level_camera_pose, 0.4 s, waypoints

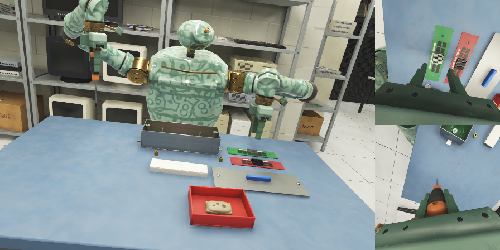R -313 189 947, 0 100 -1, 60 -1 -80, 31. L 316 371 943, 0 100 0, 1 0 -100, 50. Base. Camera 463, 4 36 93, 99 -12 0
R422547487500600499560499420031 L579593486500600500501500400050 B500500500

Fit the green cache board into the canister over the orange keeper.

R422547487500600499560499420000 L579612485499600501500501400050
